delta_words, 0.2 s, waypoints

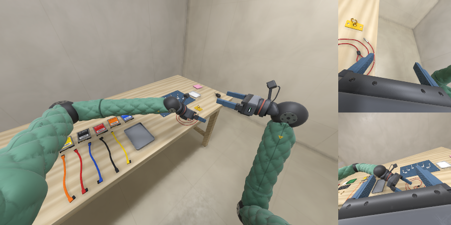R 248 263 432, -73 8 68, 68 12 72, 110. L 174 460 527, 78 58 21, 43 -26 -86, 110. Camera 572, 0 63 78, 100 0 0

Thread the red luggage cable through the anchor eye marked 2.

R left 1 tipaway 0 L down 20 away 20 tipaway 2 ccw 5 tipleft 6
